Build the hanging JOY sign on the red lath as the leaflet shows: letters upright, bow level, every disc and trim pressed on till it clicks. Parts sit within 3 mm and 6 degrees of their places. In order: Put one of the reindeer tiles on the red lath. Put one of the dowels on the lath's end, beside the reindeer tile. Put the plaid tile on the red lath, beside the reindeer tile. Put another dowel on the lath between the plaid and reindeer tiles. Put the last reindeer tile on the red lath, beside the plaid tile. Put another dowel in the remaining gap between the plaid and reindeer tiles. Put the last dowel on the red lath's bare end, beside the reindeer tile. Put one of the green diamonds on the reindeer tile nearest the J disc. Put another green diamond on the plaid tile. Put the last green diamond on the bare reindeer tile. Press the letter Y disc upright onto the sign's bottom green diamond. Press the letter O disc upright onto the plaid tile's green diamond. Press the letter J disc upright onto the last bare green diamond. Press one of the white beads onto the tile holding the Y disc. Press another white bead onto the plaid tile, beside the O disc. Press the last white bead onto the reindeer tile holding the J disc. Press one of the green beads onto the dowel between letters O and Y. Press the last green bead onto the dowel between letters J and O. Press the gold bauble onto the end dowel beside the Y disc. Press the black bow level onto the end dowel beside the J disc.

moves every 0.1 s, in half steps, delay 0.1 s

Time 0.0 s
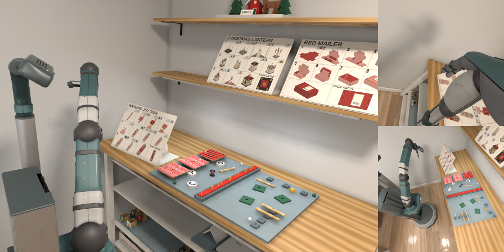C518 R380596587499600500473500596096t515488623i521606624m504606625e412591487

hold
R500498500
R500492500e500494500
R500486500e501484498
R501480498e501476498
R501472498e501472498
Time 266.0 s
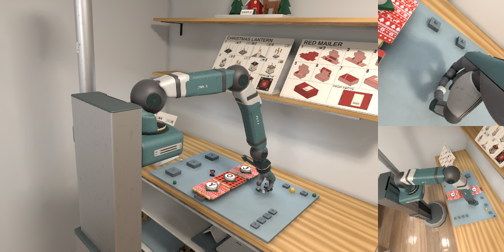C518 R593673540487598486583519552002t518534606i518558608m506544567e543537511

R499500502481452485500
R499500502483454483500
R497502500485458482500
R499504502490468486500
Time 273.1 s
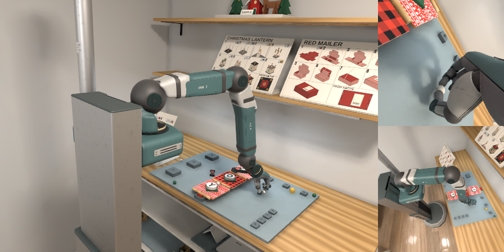C518 R595672539518598490576493565003t517533606i518559608m507544568e543538511

R500502497533544516500
R501500498534542514500
R500500497536542511500
R500500497539542507500t501503498i501497499
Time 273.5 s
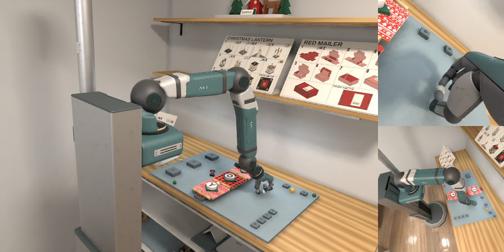C518 R594672540508599511592489536003t517533606i518559608m507544568e544539510

R501502496540542506500m500500499
R501502496542540503500t501504498m500501498
R498502496543538501500i500496498
R497502498544534499500m500500497
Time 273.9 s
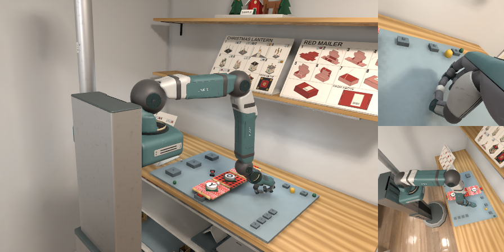C518 R594672540512592537599485504003t518533606i519559608m507544566e545543509

R498504499544532497500m500500497
R500504497541526494500
R500506497533520494500m500501499
R501510498519510497500i500497499
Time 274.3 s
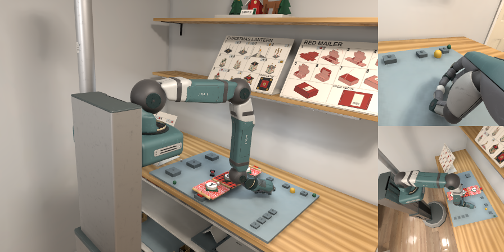C518 R594672541523578558597485481003t518533606i518559607m507544564e545550508

R503512500t500503498
R502508501501500498500t500502499i500498500m500499502
R500504500m500499503
R498502499500500500500m500499503
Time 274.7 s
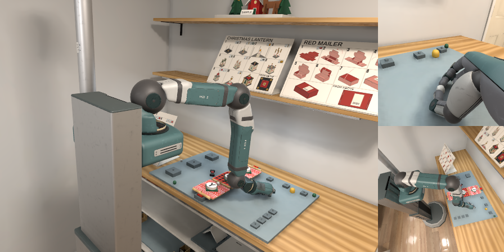C518 R595674541525576560597484479003t518533606i518559608m507544565e545553508

Rm500500502
R500500500
hold
Rt500501499i500499499
